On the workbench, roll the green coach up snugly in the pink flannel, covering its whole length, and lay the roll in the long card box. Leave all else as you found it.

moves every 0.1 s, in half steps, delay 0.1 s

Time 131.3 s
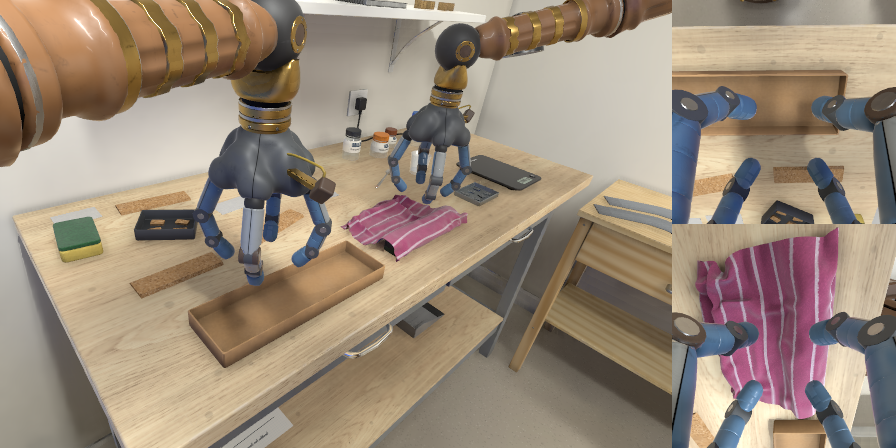C531 R560588445500600500497500400074t500453679i547500679m500546679r454500679e658480444 L483580359500600501496501400080t500550679i549500679m500450679r450500679e454505261

R501502470 L447494404e495474406
R503500470 L447492404e499472406
R503500472 L447492404e503470406
R501500472 L449492406e507468410
R501502474 L453492414e511468420
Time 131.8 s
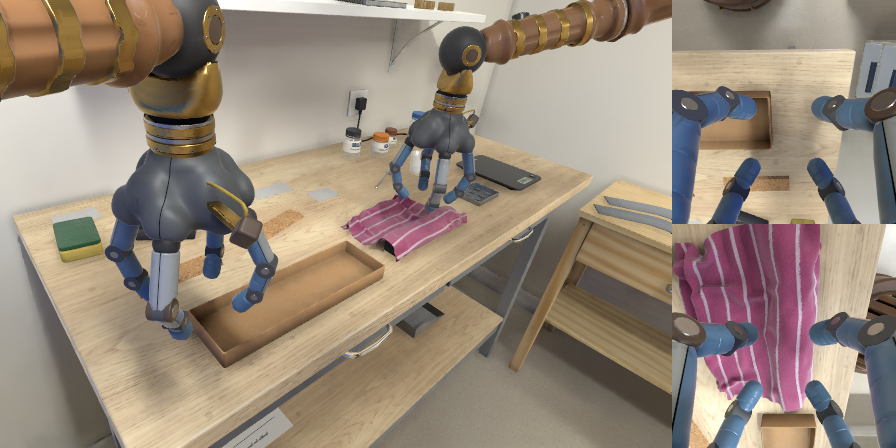C531 R560588437500600500497500400074t500453679i547500679m500546679r454500679e658482444 L468578333500600501496501400080t500550679i549500679m500450679r450500679e454498232

R503502476 L459494423e512470434
R503500484 L470496445
R502500490 L483498467
L494498486
hold
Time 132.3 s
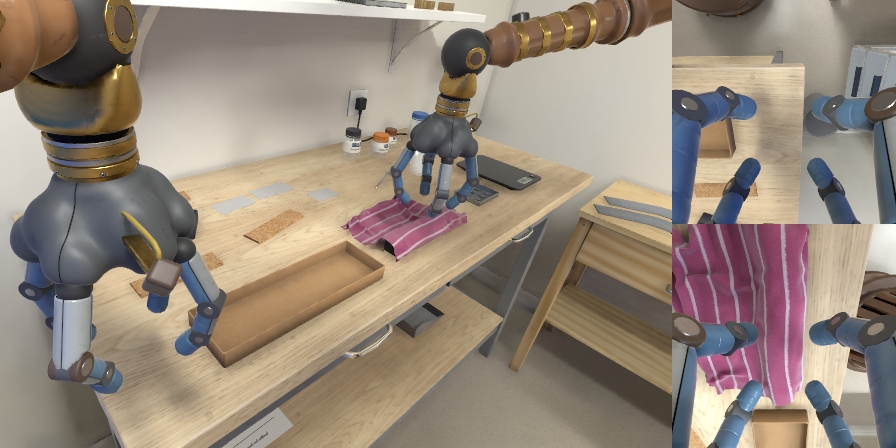C531 R560588433500600500497500400074t500453679i547500679m500546679r454500679e658483443 L460577317500600501496501400080t500550679i549500679m500450679r450500679e457491214

hold
hold
hold
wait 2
R504500500 L504498500
hold
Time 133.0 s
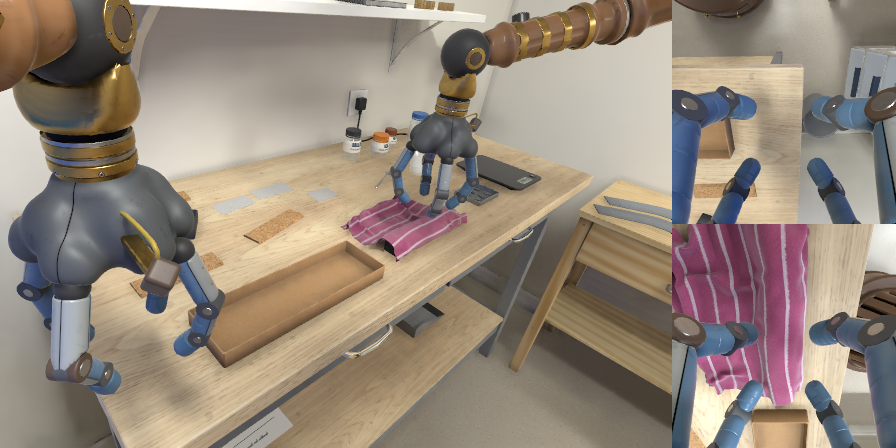C531 R560589433500600500497500400074t500453679i547500679m500546679r454500679e658483443 L460577317500600500496500400080t500550679i549500679m500450679r450500679e457491214

hold
hold
R492502500
R478508505
R458518511
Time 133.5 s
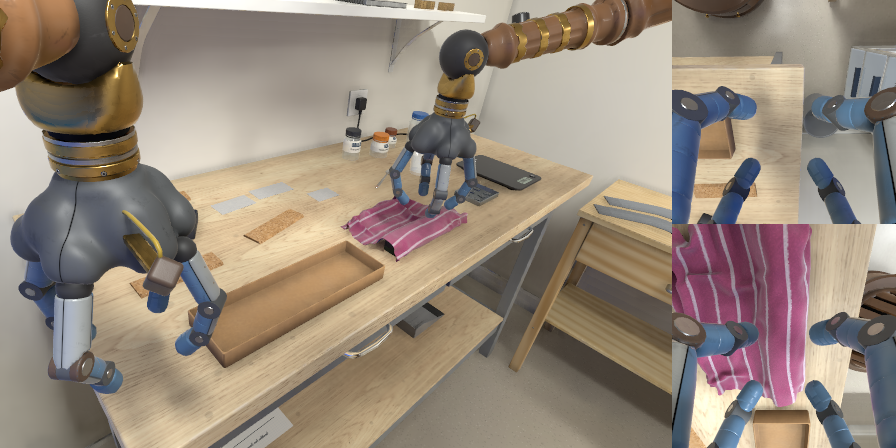C531 R559589433500600500497500400074t500453679i547500679m500546679r454500679e658484443 L460577317500600500496500400080t500550679i549500679m500450679r450500679e457491214

R441526516
R433532518
R433534518
R443538516
R454542510
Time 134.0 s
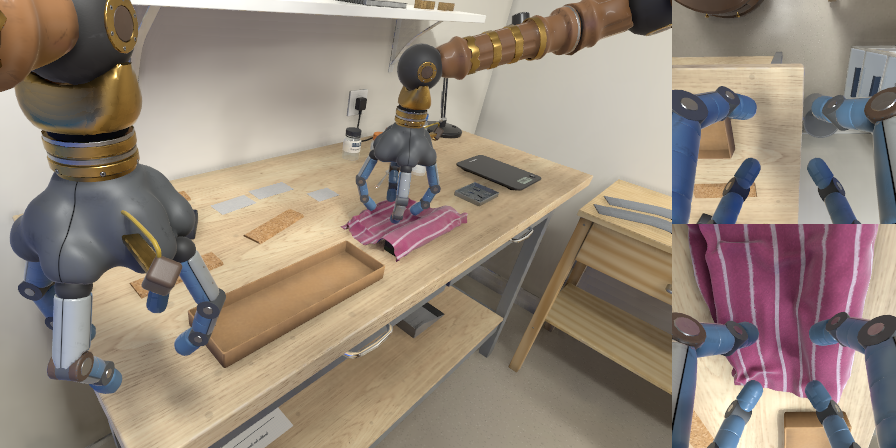C531 R542598439501600499497499400074t500453679i547500679m500546679r454500679e641489443 L460577317500600500496500400080t500550679i549500679m500450679r450500679e457491214

R472542507
R486540502
R494532500e482512493
R500524498500500502500
R500512498
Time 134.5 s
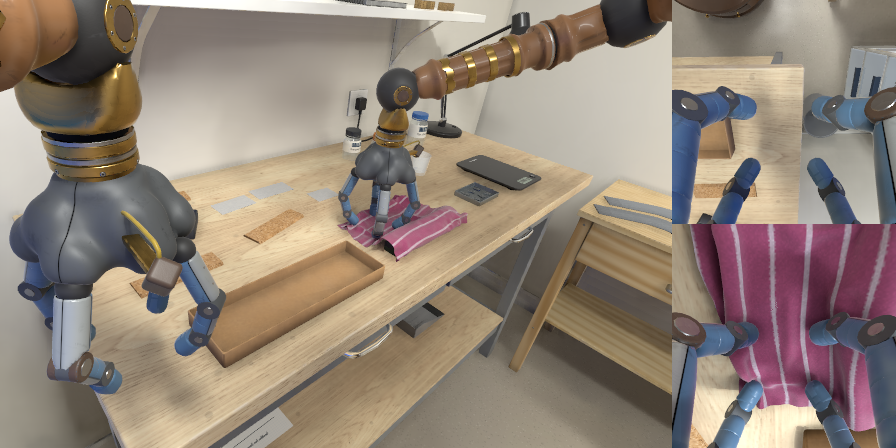C531 R536609440500600500497500400074t500453679i547500679m500546679r454500679e631495440 L460577317500600500496500400080t500550679i549500679m500450679r450500679e457491214

R500504494
R496502492
R492502488t500500501
R492502486r498501501
R492502486
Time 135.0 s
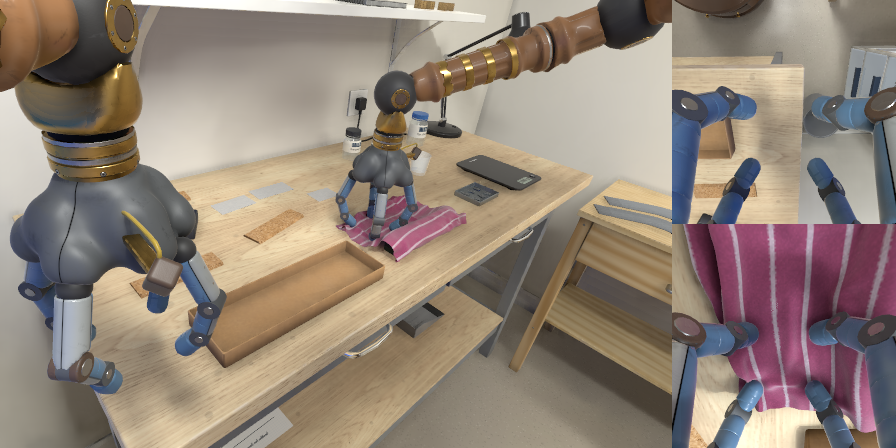C531 R534609439500600500497500400073t500453679i547499679m500546679r454500678e630496440 L460577317500600500496500400080t500550679i549500679m500450679r450500679e457491214

R492504486i500501500
R492504488
R496504490
R498500494
R500478496r498501501
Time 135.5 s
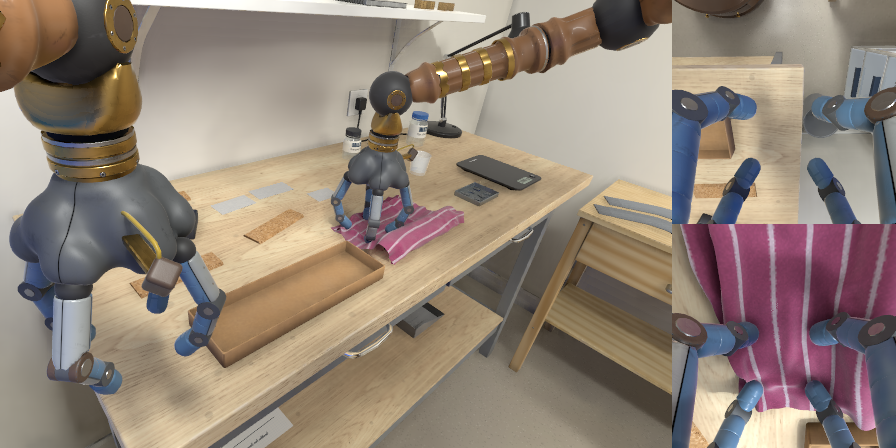C531 R532609436500600500497500400073t500453679i547500679m500546678r454500679e627496439 L460577317500600500496500400080t500550679i549500679m500450679r450500679e457491214

R502454498
R508442500r499500500
R516446495r501499499
R536458495e530476513
R558470494r501500500e548478510
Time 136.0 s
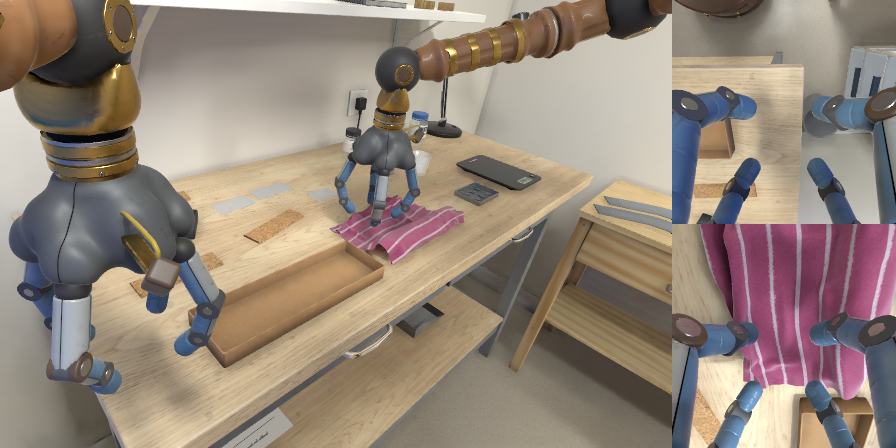C531 R534597436500600500497500400073t500453679i547500679m500546678r453500679e631492442 L460577317500600500496500400080t500550679i549500679m500450679r450500679e457491214

R574478493e564484506
R582484493e572486501
R582486491
R576486493
R556490494
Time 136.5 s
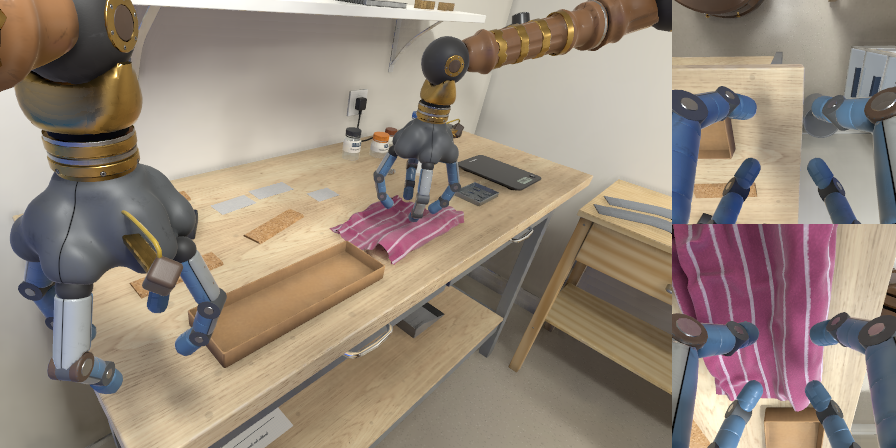C531 R554592434499600500497500400073t500453679i547500679m500546678r453500679e650486443 L460577317500600500496500400080t500550679i549500679m500450679r450500679e457491214

R534496495
R516498497
hold
hold
hold
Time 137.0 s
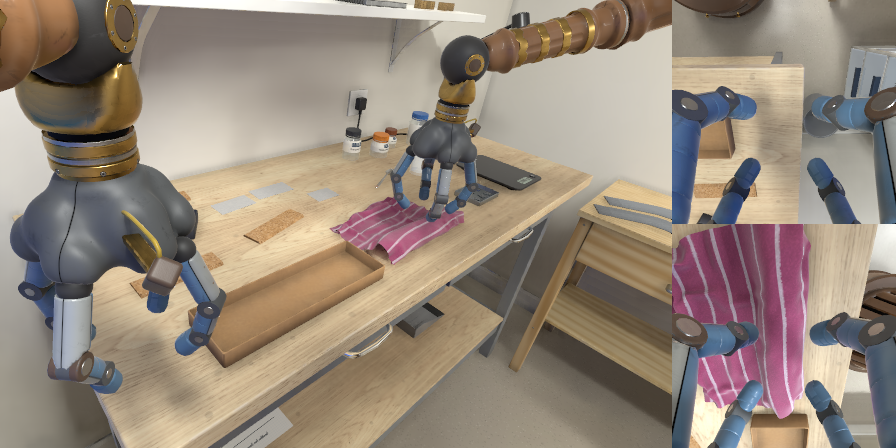C531 R560591433500600500497500400073t500453679i547500679m500546678r454500679e658485442 L460577317500600500496500400080t500550679i549500679m500450679r450500679e457491214

R502510498
R502526498
R500544500
R500554500
R502552500
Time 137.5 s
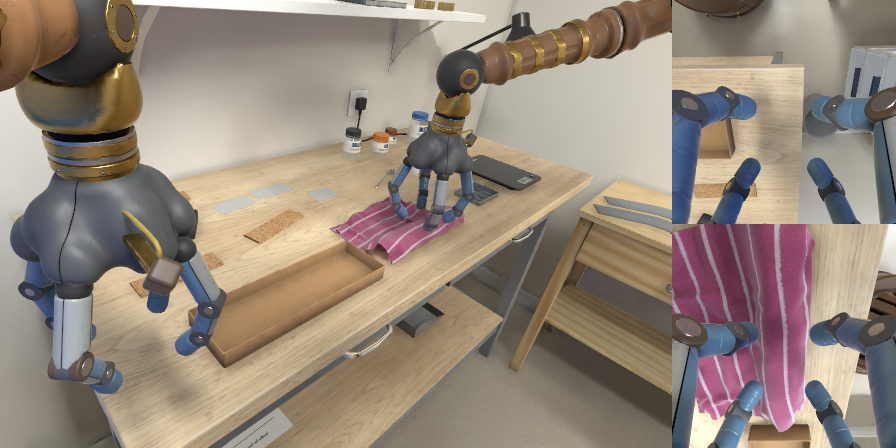C531 R560599433500600499497499400073t500453679i547500679m500546678r454500679e657488441 L460577317500600500496500400080t500550679i549500679m500450679r450500679e457491214

R502544498
R504530498
R502518498
hold
hold
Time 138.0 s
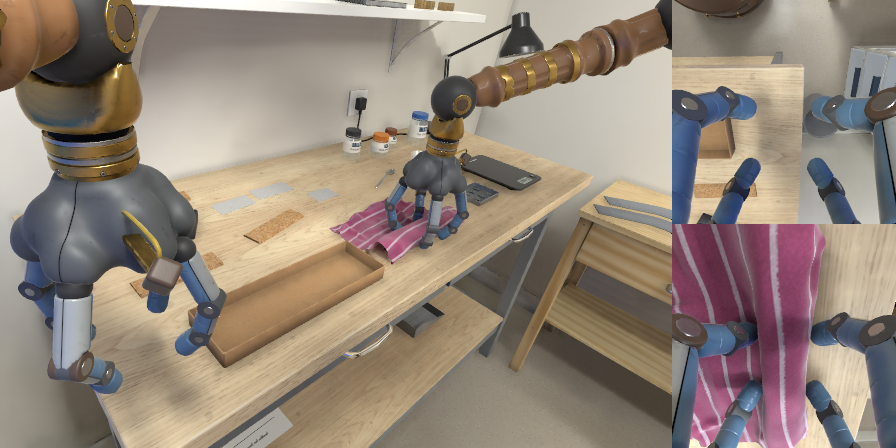C531 R560608433500600499497499400073t500453679i547500679m500546678r454500679e655493439 L460577317500600500496500400080t500550679i549500679m500450679r450500679e457491214

R502498500t500504499i498500500m500498500r503500500
Rt500506499i495500500m500496500r505500500
Rt500506500r505500500
Rt500504500i495500500m500496500r505500500
Rt500504500i495500500m500496500r505500500
Rt500505500i495500500m500496500r505500500
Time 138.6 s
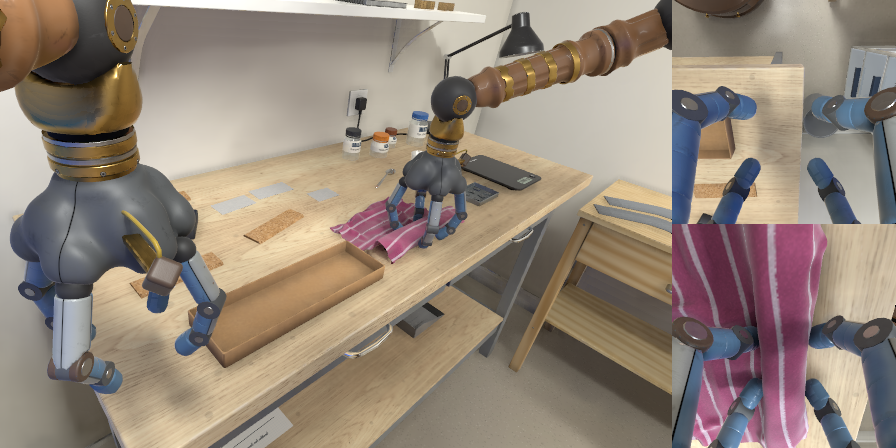C531 R560608433500600500497500400063t500460679i542500679m500542679r459500679e655493439 L460577317500600500496500400080t500550679i549500679m500450679r450500679e457491214

Rt500505500i495499500m500495500r506500500
Rt500506500i494499500r506500500
Rt500502499i498498499m499494499r507501499
Rm499493499r508501499
Rr504501499
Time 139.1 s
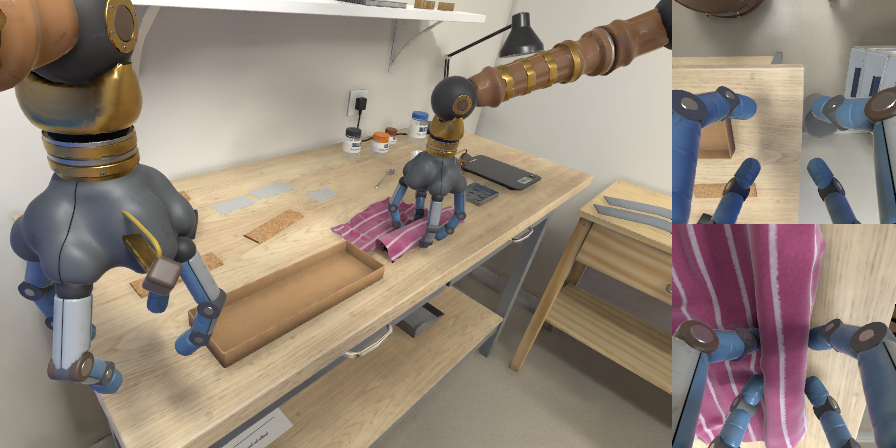C531 R560608433500600500497500400059t500462680i541502680m502541680r463499680e655493439 L460577317500600500496500400080t500550679i549500679m500450679r450500679e457491214

Rt500505498i494498498m498496498r506502497
Rt500508497i489499496m497492496r510503495
Rt500511497i485499495m497487495r515503494
Rt500510496i484498494m497486495r515503494
Ri485496495
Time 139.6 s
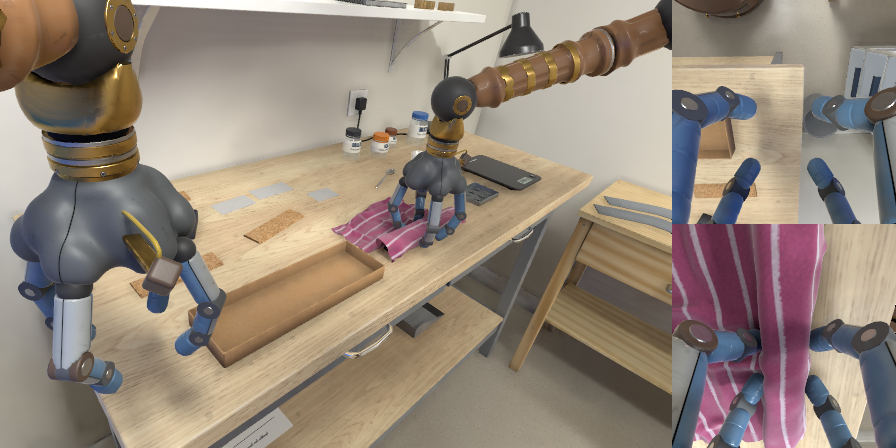C531 R560608433500600500497500400055t500464679i540504679m503539679r465497679e655493439 L460577317500600500496500400080t500550679i549500679m500450679r450500679e457491214

hold
Rt500508497
Rr512505495
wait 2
R502488498
R504476498
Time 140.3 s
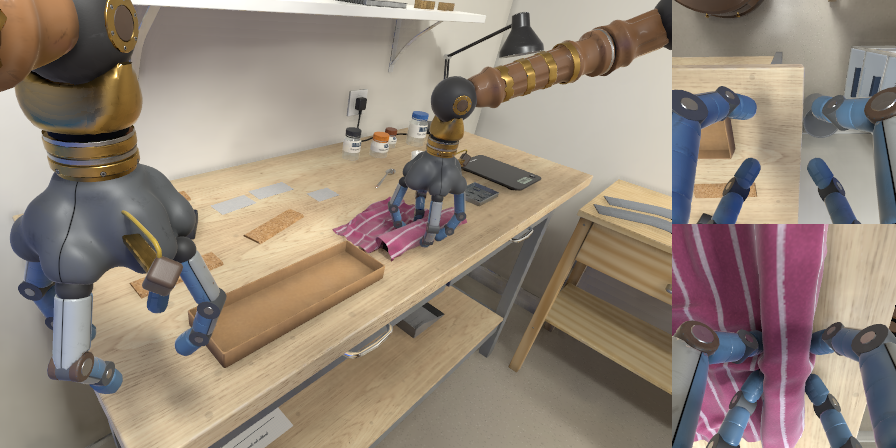C531 R560608433500600500497500400053t500465678i538505679m504538679r467495678e655493439 L460577317500600500496500400080t500550679i549500679m500450679r450500679e457491214

R506456496
R506440494
R510428492
R512422488
R517416483
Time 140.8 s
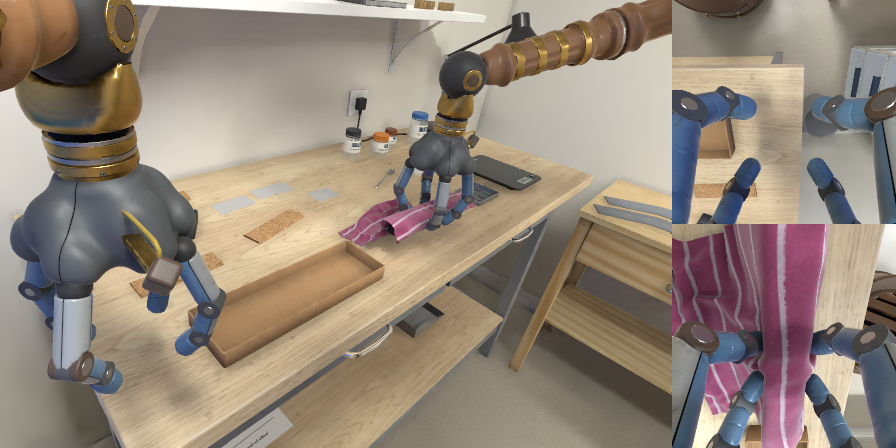C531 R561595432500600500497500400052t500465678i538506679m504537678r467495678e659487441 L460577317500600500496500400080t500550679i549500679m500450679r450500679e457491214

R523412477
R527408473e524448513
R529408469
R529410471
R525418473
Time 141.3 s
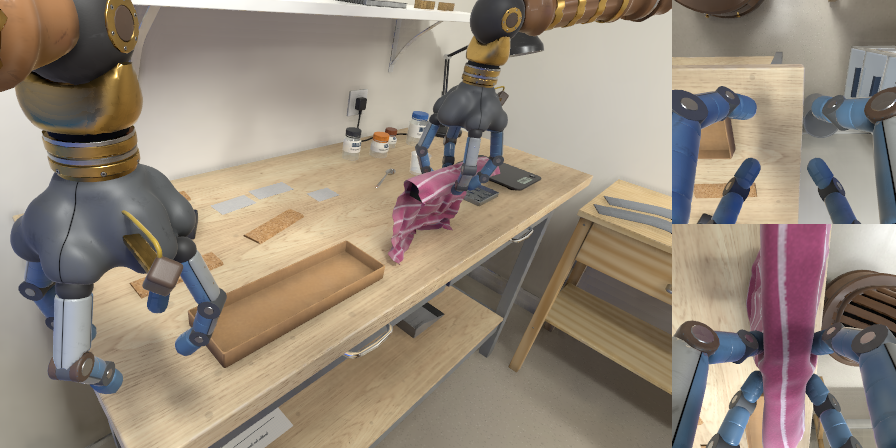C531 R567570426499600500497500400052t500465678i538506679m504537678r467495678e667474444 L460577317500600500496500400080t500550679i549500679m500450679r450500679e457491214

R519438479
R514462486
R506482492
hold
hold
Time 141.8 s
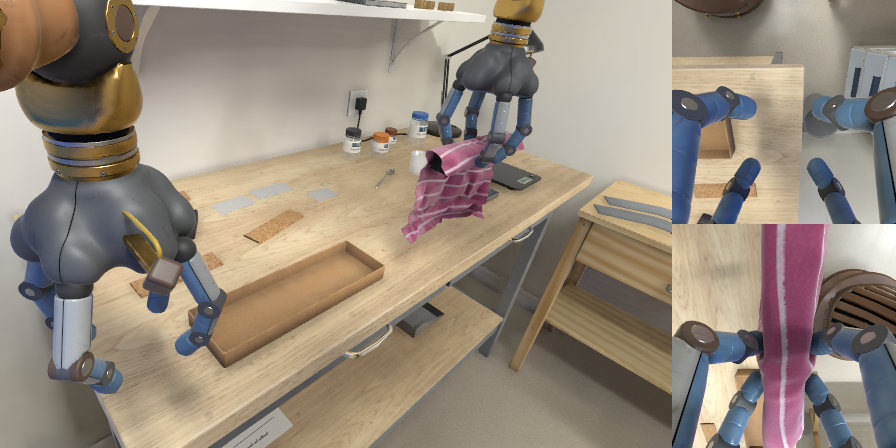C531 R572556421500600500497500400052t500465678i538506679m504537678r467495678e672467444 L460577317500600500496500400080t500550679i549500679m500450679r450500679e457491214

hold
hold
hold
hold
hold
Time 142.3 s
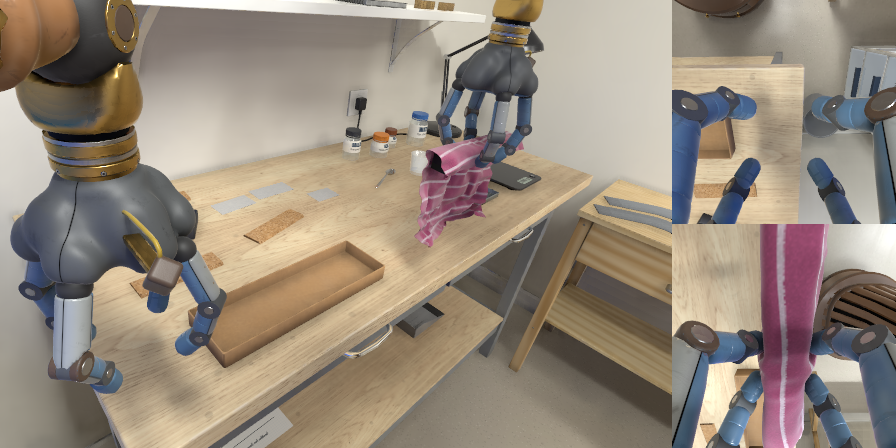C531 R572556421500600500497500400052t500465678i538506679m504537678r467495678e672467445 L460577317500600500496500400080t500550679i549500679m500450679r450500679e457491214

hold
hold
R498508504
R492520510
R483534519
